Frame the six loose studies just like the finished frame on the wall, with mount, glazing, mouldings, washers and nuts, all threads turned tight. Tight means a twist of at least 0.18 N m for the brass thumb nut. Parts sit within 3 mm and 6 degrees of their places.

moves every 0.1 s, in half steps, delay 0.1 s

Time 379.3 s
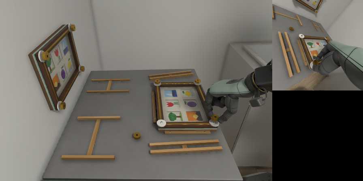C535 R563611371498600502439498579008t521539648i521577650m508554576r486552568e658601357

R500514500
R500512500
R500508500
hold
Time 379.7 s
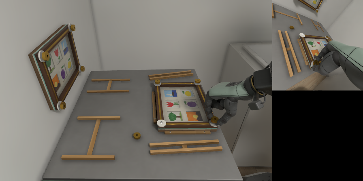C535 R563613371498600502439498579008t521538648i521576650m508554576r486552568e659601358

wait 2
Rt501506498i501494498m500500501r500500501
Rt500496500i500504500m500500503r500499502
Rt498495500i501505500r500499503
Rt493497500i506503500m500500503r500499503
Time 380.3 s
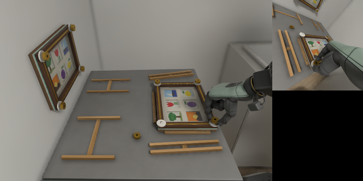C535 R563614371498600502439498579009t520537648i521577650m508554577r486551569e660601358

Rt487502500i512498500m500500503
Rt485507500i514493500r500500502
Rt490509500i510492500m500500502r500500502
Rt498509500i503492499
